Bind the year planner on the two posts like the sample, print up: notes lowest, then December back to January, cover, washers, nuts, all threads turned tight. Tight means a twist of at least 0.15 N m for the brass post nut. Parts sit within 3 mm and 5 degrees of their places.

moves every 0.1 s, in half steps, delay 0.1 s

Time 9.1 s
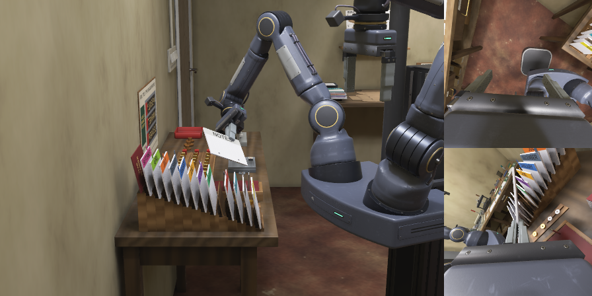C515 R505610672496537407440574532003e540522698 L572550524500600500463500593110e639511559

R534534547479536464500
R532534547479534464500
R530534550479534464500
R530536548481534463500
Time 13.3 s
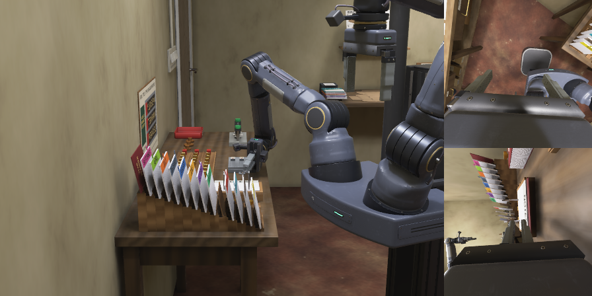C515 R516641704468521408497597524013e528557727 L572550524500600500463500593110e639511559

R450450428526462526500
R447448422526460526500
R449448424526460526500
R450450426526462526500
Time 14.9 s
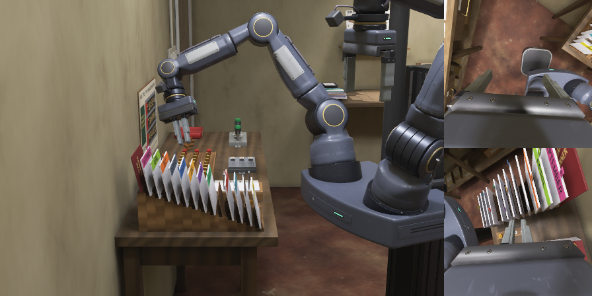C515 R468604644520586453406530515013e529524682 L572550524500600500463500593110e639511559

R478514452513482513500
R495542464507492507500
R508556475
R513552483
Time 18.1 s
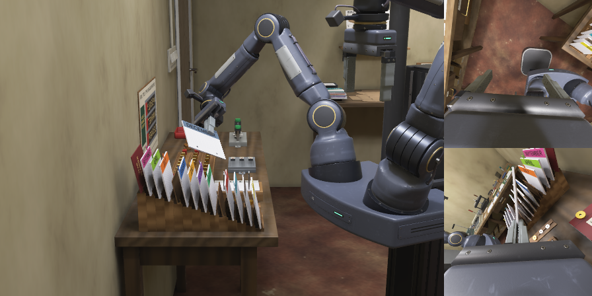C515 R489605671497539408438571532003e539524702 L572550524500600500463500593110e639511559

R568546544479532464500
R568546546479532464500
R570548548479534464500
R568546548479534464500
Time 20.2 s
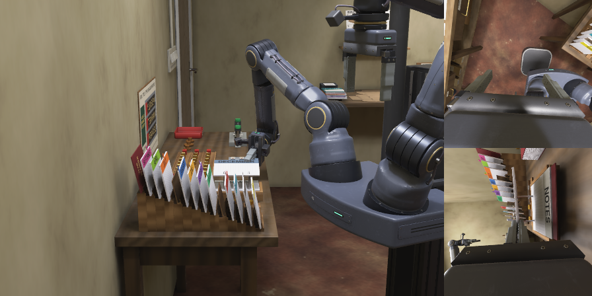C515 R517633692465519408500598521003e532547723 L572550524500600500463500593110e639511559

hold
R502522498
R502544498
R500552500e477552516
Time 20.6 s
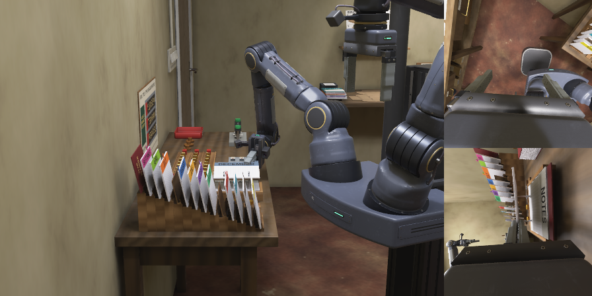C515 R517637691465520408500598521003e531549724 L572550524500600500463500593110e639511559

R500548500500500500510
R502528498
hold
R502500500
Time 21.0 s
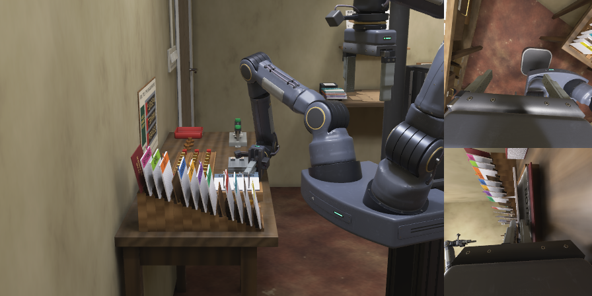C515 R517645691465519408500598520013e527558727 L572550524500600500463500593110e639511559

R502498504
R502492528
R502486552
R503484562
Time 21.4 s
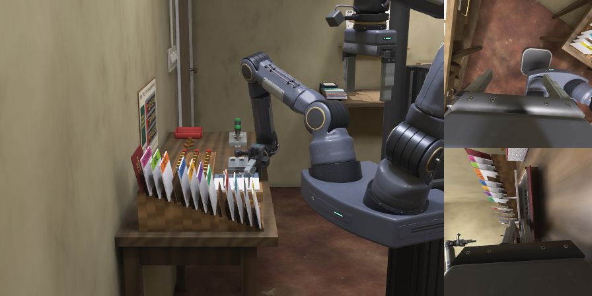C515 R517644695465519408500598521013e528558728 L572550524500600500463500593110e639511559

R503482554502496502500
R502478518509486509500
R500472480517476517500
R497468446522470522500
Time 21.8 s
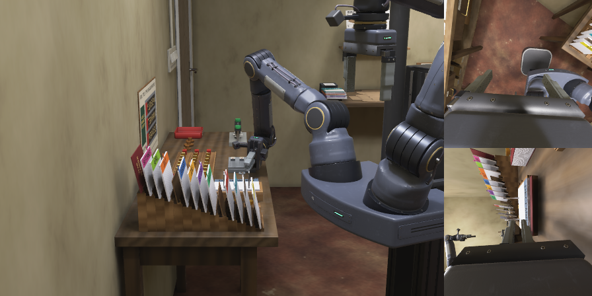C515 R518640703470522407494597525013e530556728 L572550524500600500463500593110e639511559

R498466428526464524500
R499466422526460526500
R498464424526460526500
R498466424526460526500
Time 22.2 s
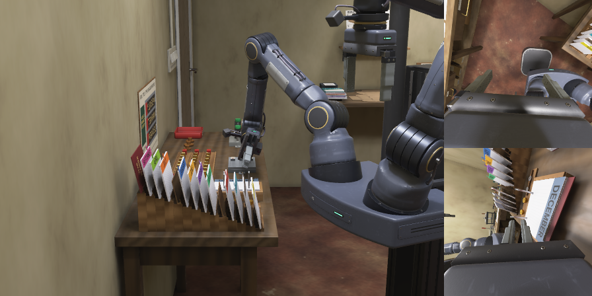C515 R517633688491536407468587538013e531541717 L572550524500600500463500593110e639511559

R498468426526460526500
R498472428526460526500
R498474428528460526500
R496474428526460526500
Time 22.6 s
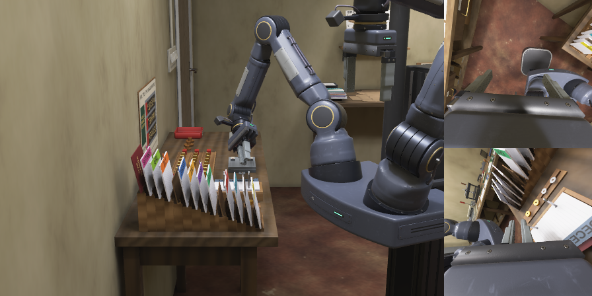C515 R516627672508554417441570540013e539526704 L572550524500600500463500593110e639511559

R494474428526460526500
R492476428526460528500
R492478428526462528500
R492476428526462528500
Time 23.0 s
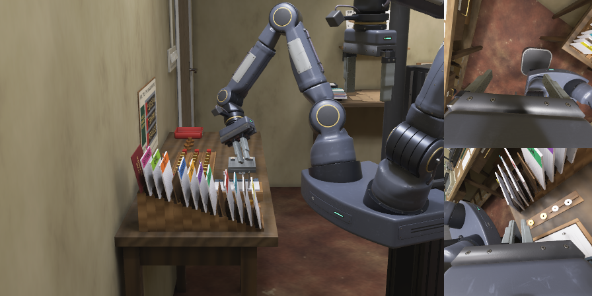C515 R514622656518573434418549531013e549517696 L572550524500600500463500593110e639511559

R492476430526462526500
R490476433526462526500
R490482435524464524500
R495500444520472518500
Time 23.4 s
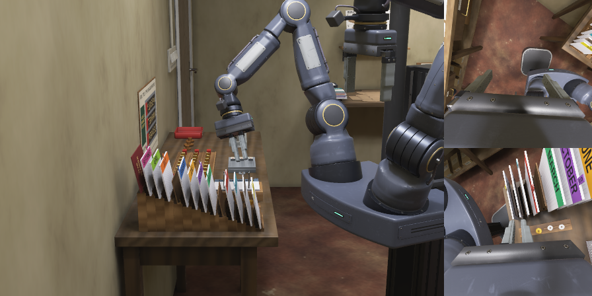C515 R512617641518588456404526512013e554514692 L572550524500600500463500593110e639511559

R502524454513480513500
R509544465
R512558473502496502500
R512554481
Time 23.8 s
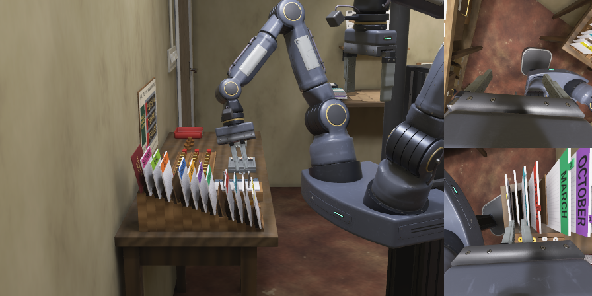C515 R512623631516592465402518502013e549514687 L572550524500600500463500593110e639511559

R511538487
R507520493
hold
hold
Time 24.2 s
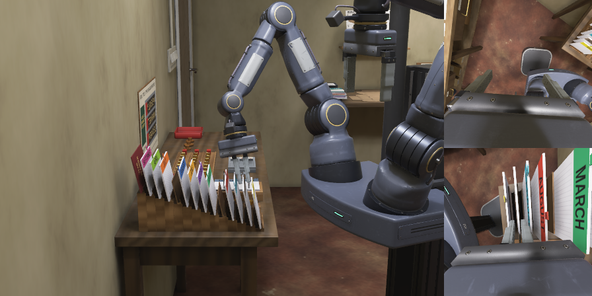C515 R514631629517592466402518502013e541517684 L572550524500600500463500593110e639511559

hold
R502498502500500500487
hold
hold
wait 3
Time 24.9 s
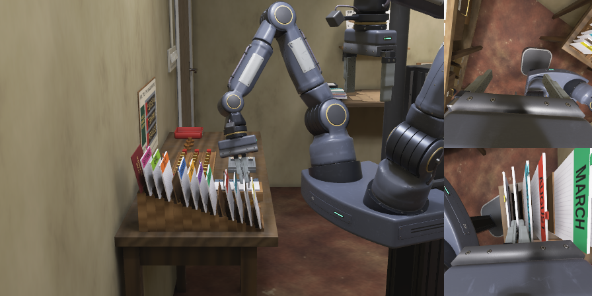C515 R514630629517592466402518502003e541517684 L572550524500600500463500593110e639511559

R501486508496502500500
R496462524490502501500
R490434545478504500500
R487414565466506501500
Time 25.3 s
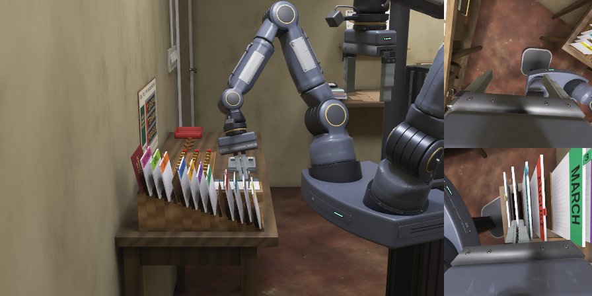C515 R513627631516591463402518502003e545516687 L572550524500600500463500593110e639511559

R484404578458510500500
R487408579454510498500
R492428573457516492500
R499462564464524483500
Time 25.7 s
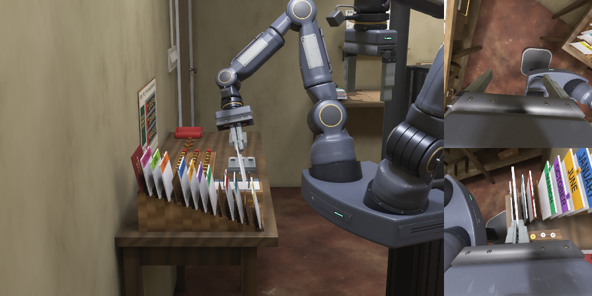C515 R510608646513577437402519503003e561513695 L572550524500600500463500593110e639511559

R507498554472530472500
R512518549475534466500
R514526547479534462500
R514528545481534461500
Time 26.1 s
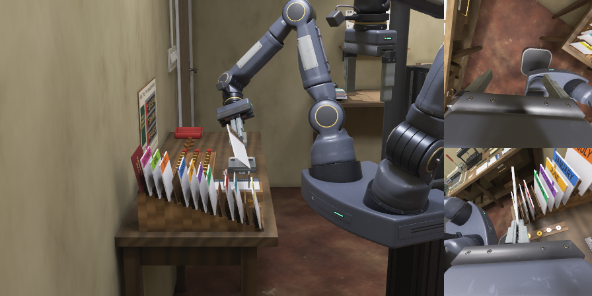C515 R511605659509558419409538517003e558514697 L572550524500600500463500593110e639511559

R512528545479534462500e447524515
R512526545479534464500e447528517
R512528547479536464500
R512528549479536464500
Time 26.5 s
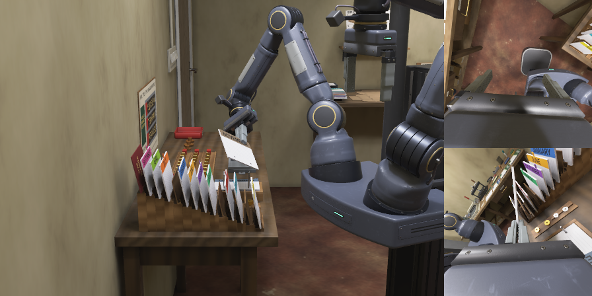C515 R513611668502543410430565530003e548519700 L572550524500600500463500593110e639511559

R512528547479534464500
R510528547479534464500
R510528549479536462500
R510528549479534462500
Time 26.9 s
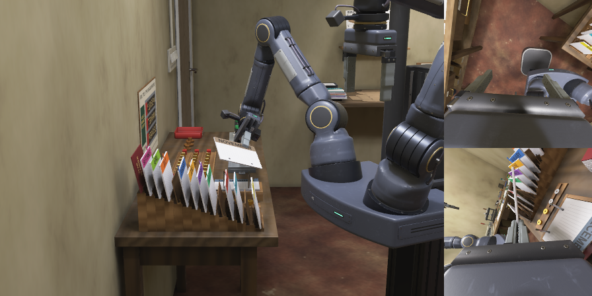C515 R515617679487530405460586532003e538528708 L572550524500600500463500593110e639511559

R510530547479534464500
R508530544481530469500
R507528534486524475500
R506528520491514485500
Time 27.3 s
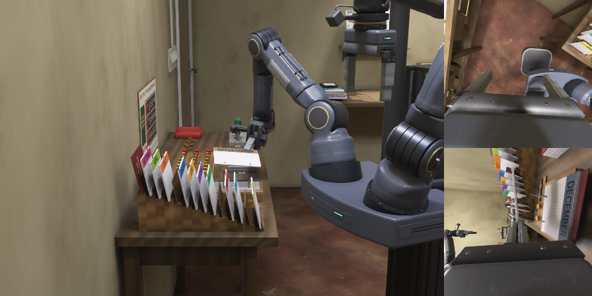C515 R517624689470521407492597524003e533538716 L572550524500600500463500593110e639511559

R503520508496506494500
R502508502500502498500
hold
hold
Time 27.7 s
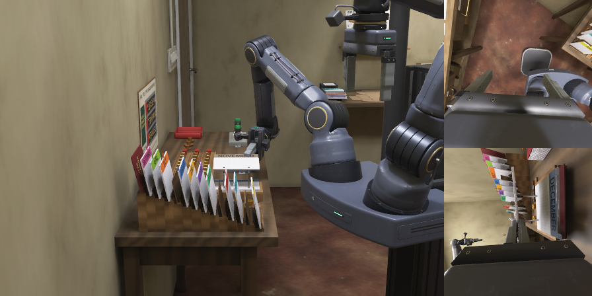C515 R517628692465519408500598521003e531544720 L572550524500600500463500593110e639511559

hold
R502504500
R502508500
R502512500502500500500
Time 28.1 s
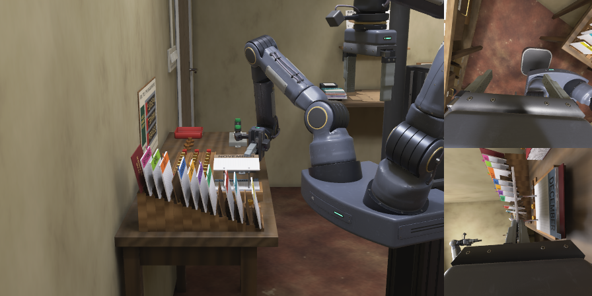C515 R518629692465520408501598521003e531544720 L572550524500600500463500593110e639511559

R502516498
R502518498
R502518500
R502510500
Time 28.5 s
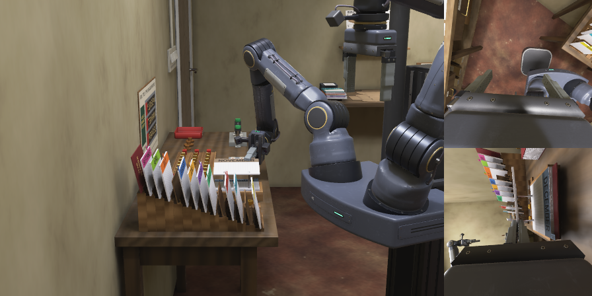C515 R518633692465521409501598522003e530546721 L572550524500600500463500593110e639511559

hold
hold
hold
R502518498
R502538498
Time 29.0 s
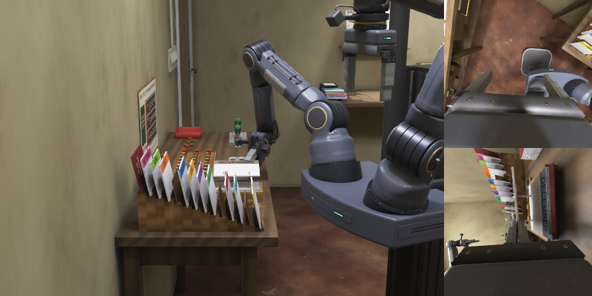C515 R518634692465521409501598522003e529548721 L572550524500600500463500593110e639511559

R500548500
R500544500500500500510
R502528500
hold
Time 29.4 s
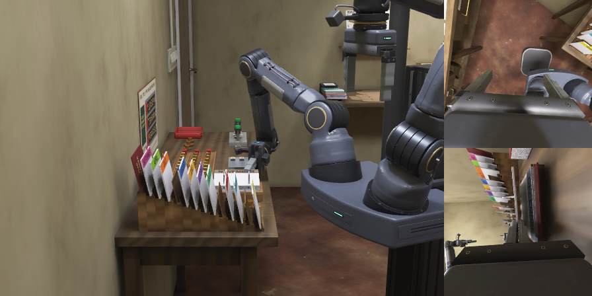C515 R517643692465520409501598521003e526556725 L572550524500600500463500593110e639511559

hold
R502496504
R502492526e502500502
R502488552e507502507
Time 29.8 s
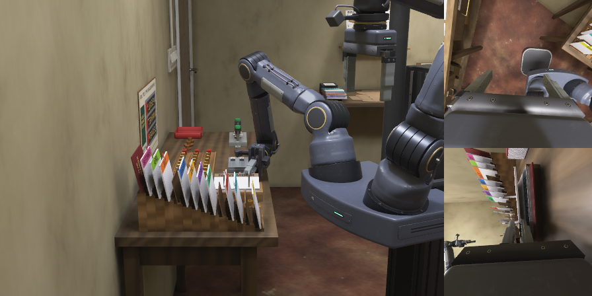C515 R518644692465520409501598522013e526557725 L572550524500600500463500593110e639511559

R501484562e511502511
R500482552502496502500e519492512
R491474517509486509500e522470500
R480466482515478517500e512448477
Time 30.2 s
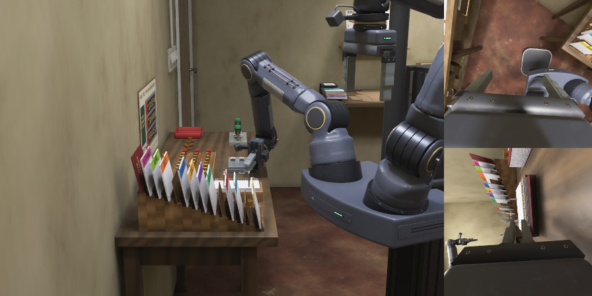C515 R518641703466521408500597522013e528557727 L572550524500600500463500593110e639511559

R472460448522468520500
R468458428526462524500
R467456420526460526500
R467456422526460526500
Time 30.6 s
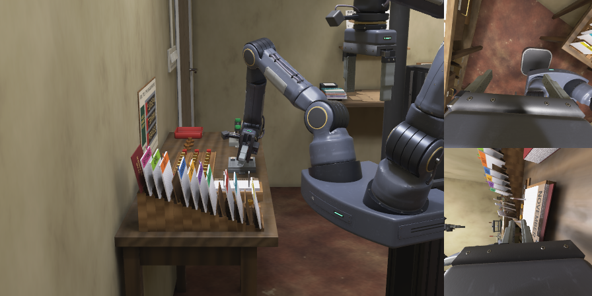C515 R512633695483531407480592534013e530543718 L572550524500600500463500593110e639511559

R468458424526460526500
R466458427526460528500
R464460425526460528500
R464462427526460528500
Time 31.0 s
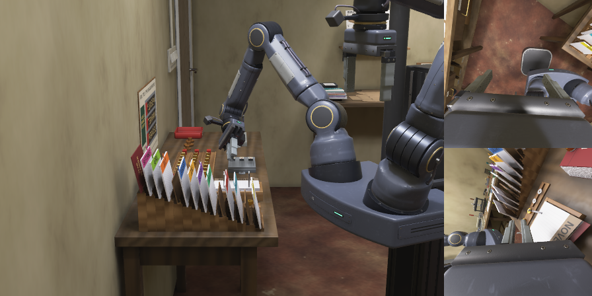C515 R504624678503548412452577541013e534529705 L572550524500600500463500593110e639511559

R464464427526460526500
R464468431526462526500
R462468429526460528500
R460466429526460528500
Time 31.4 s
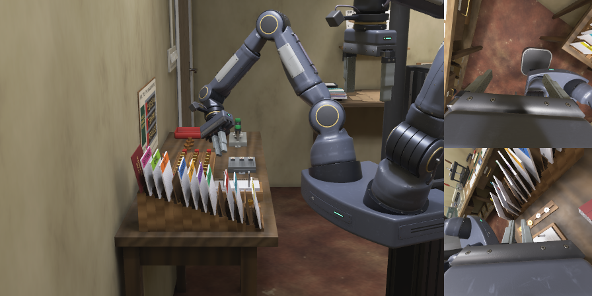C515 R496617663516566427426557536013e540521696 L572550524500600500463500593110e639511559

R460466431526462526500
R460466429526462526500
R460468431526462526500
R462474435524464524500
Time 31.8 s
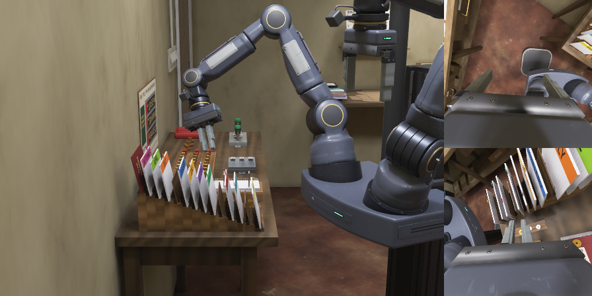C515 R487610647520583447408535520013e540519689 L572550524500600500463500593110e639511559

R473494440520470520500
R486520453513480515500
R501542466507490507500
R510556473
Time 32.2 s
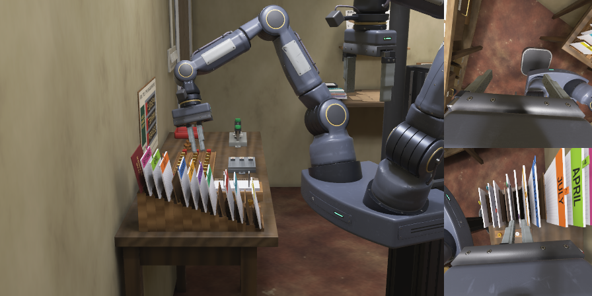C515 R480609634517592464402519503013e536519681 L572550524500600500463500593110e639511559

R512552481
R511538487
R507520493
R506506499
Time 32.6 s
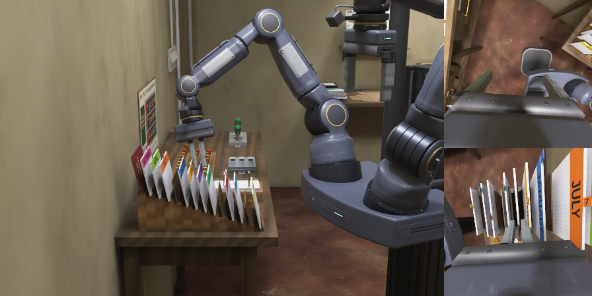C515 R482620630516592466402518502013e532522678 L572550524500600500463500593110e639511559

hold
hold
R500498502500500500487
hold
